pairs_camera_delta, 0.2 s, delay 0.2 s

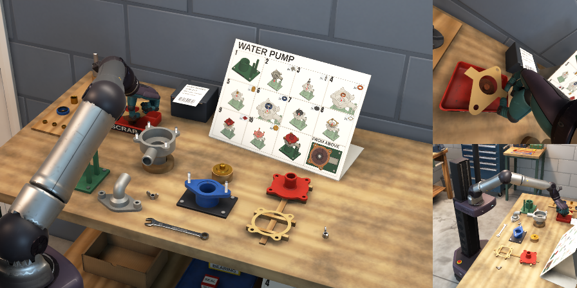R -220 -82 2162, -2 83 56, 68 -40 61, 8, tips 18 29 107, 18 62 108, 6 43 71, -10 40 63, -21 40 56. Base. Camera 1187, 2 -83 -56

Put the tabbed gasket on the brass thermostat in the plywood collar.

position x=+0 y=-10 z=-6 grip=-1 thumb thumb_x=+0 thumb_y=+1 thumb_z=+0 index index_x=+0 index_y=-1 index_z=-1 middle middle_x=+0 middle_y=+0 middle_z=+1 ring ring_x=+0 ring_y=+0 ring_z=+0 little little_x=+0 little_y=+0 little_z=+0 | base forward=+0 left=+0 turn_left=+0.0
